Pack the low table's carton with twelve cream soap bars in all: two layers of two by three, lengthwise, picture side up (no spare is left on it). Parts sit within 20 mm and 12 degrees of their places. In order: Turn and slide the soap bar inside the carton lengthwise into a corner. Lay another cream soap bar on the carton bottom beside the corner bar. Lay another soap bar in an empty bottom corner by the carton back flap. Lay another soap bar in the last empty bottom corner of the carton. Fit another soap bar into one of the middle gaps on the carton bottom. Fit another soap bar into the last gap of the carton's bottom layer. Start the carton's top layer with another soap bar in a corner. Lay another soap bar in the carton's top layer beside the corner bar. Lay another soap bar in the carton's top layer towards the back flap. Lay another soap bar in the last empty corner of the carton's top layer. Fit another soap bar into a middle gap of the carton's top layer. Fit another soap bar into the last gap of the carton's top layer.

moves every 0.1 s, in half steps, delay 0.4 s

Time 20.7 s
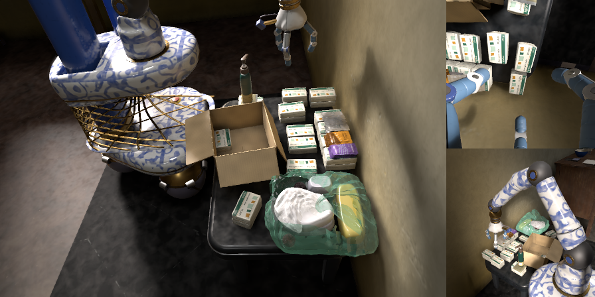C545 R544647488508600499536498593093t500445647i548528647m453527647e477533488

R498578498498484498500
R498550498498490498500
R500526498
hold
hold
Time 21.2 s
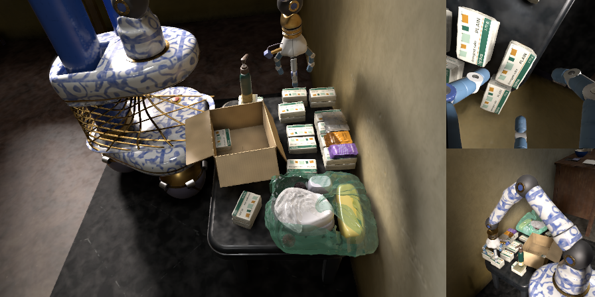C545 R545673491508600499512500599094t500445647i548528647m453527647e489547487

R498500500
R498504500t500502500i498499500m502499500
R498524498t500503500i496497500m504498500
R498542496t500502500i498499500m502499500
R498544498t500504500i495497500m504498500
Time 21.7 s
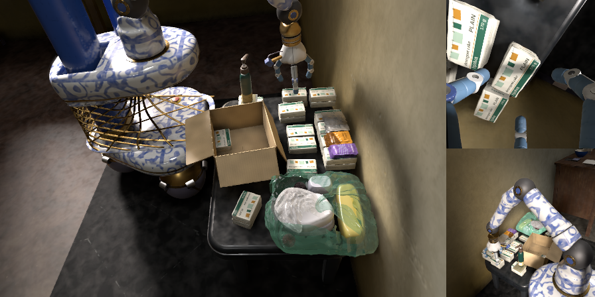C545 R545676491509600499510500599094t500445647i548528647m453527647e491549487

R498534500t500508499i491495499m509495499
R500520500t500504500i496498500m504498500
R500510500t500507500i494496500m507496500
R500506500t500499500i496498500
hold
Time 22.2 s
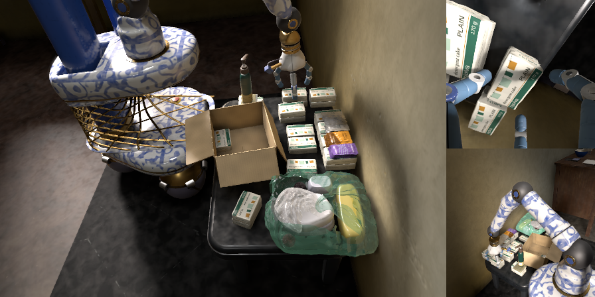C545 R545684490508600499510500599082t500450646i542524646m457525647e494555487

Ri500500501m504497500
Ri501500500m504497500
Rt500505500i495497499m505497499
Rt500510499i489493497m510494497
Rt500513498i485491496m513492496
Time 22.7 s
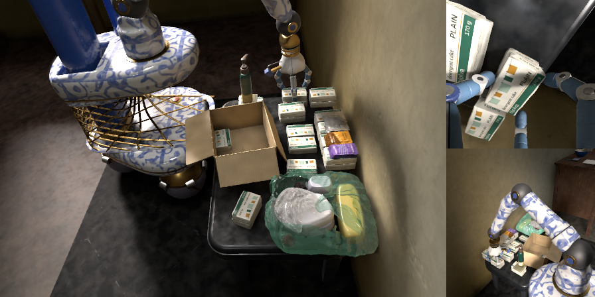C545 R545685490509600499510500599072t500452646i537521646m464521647e494556487

Rt500512498i488492497
Rt500515498m511490497
Ri494493499m508490497
Rm507490497
R500498500t500514498i495492499m507489497
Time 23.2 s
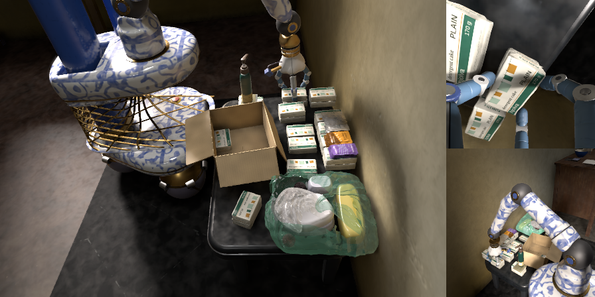C545 R545685490509600499510500599060t500454646i528519645m471520645e494556487

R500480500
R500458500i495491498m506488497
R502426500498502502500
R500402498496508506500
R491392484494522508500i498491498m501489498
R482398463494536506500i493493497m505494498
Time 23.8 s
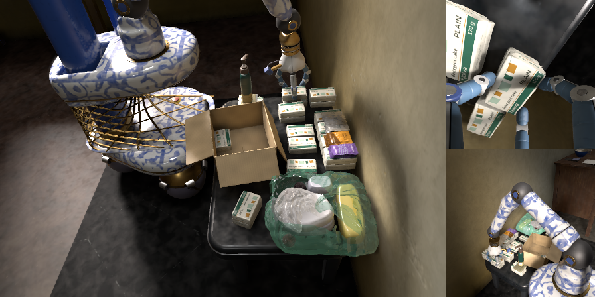C545 R545681490509600499511500599059t500454647i528519646m473519645e493552487

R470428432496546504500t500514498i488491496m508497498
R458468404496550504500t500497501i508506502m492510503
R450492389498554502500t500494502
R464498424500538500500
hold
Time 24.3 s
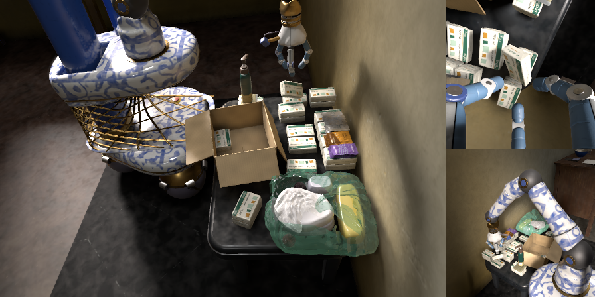C545 R541656482503600494534505594037t500468645i521511643m479510643e481537488

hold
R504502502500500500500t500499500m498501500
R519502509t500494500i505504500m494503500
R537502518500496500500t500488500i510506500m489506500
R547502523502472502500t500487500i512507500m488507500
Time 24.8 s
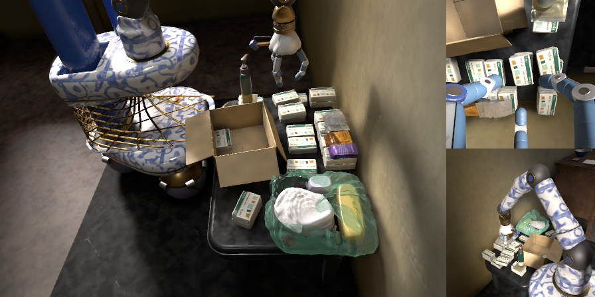C545 R534654467501600493557505582058t500463646i532518646m468519646e477535483

R546502525502446504500
R540502530502432504500t500495500
R530502534502428504500
R508502538502428502500
R487506545504432502500
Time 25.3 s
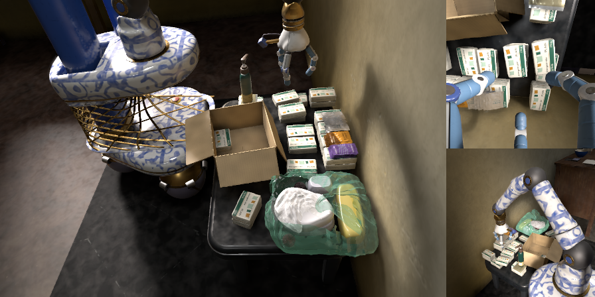C545 R543654472501600494540505592084t500450647i543525646m457525646e481539483

R459530548504456502500
R440558544506484502500
R452578531
R475584515504502500500
R490570507
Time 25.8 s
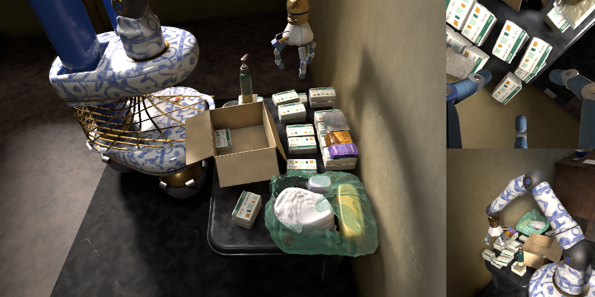C545 R542657482500600497482503598088t500448647i545526646m455526646e482540481

R496546502
R500524500500500500500
R500510498
hold
hold
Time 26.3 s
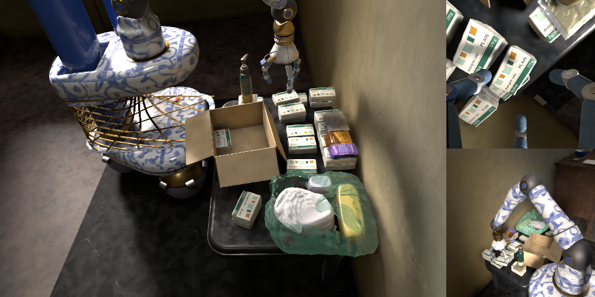C545 R536674487500600500481500598088t500448647i545526646m455526646e487547481

R500522500
R498542500
R498544500
R500532500t500503500i497499500m503498500
R500522500t500509500i492496500m507495500
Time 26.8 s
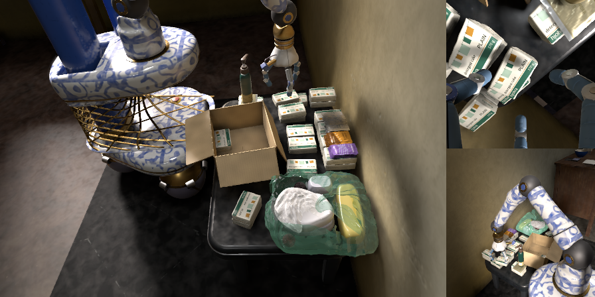C545 R536677487500600500481500598088t500448647i545526646m455526646e488549481

R500512500t500512500i489494500m511494500
Rt500499500i490494500m510494500
Rt500503500i496497500m504498500
Rt500507499i493495499m506495499
Rt500514498i489493497m511493497
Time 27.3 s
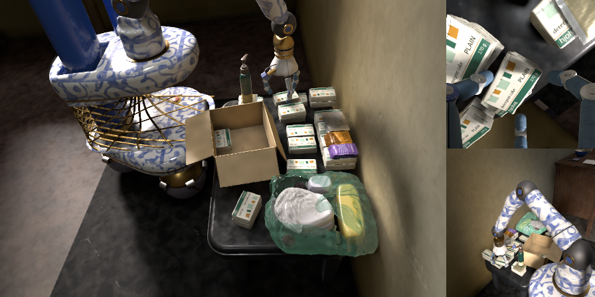C545 R535684487500600500481500598075t500455647i539523646m461523646e492554481

Rt500512498
Rt500515497i488491496m513491496
Ri491492498
Rt500515497i492491498m508491498
hold
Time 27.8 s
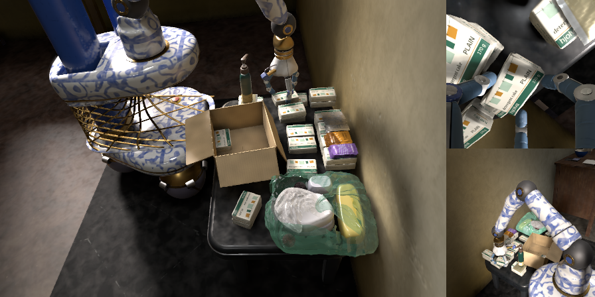C545 R535684487500600500481500598063t500456647i531520645m468521646e492554481

hold
R500476500i494490498m506490498
R500446500498500500500
R502412500496500500500
R500388502494502500500
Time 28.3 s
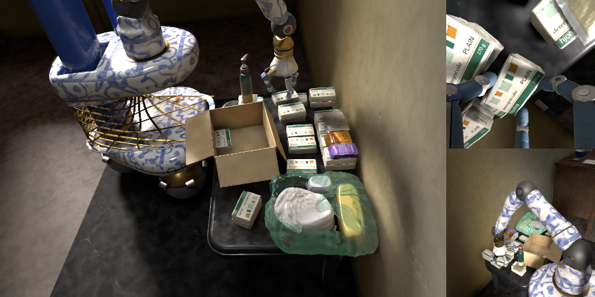C545 R535684487500600500481500598061t500456647i529520646m471520646e492554481

R500372502492510498500i491492497m509492497
R500368500492522498500
R498368492494534498500
R493370480496542498500
R483386451500548498500
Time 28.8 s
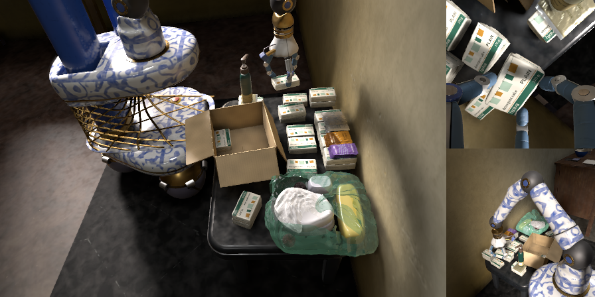C545 R535660487501600495484505599061t500456647i529520646m471520646e481538484

R473410421500552498500
R464444396500556496500
R455474382500556496500
R445494377502558496500
R437500381500558496500
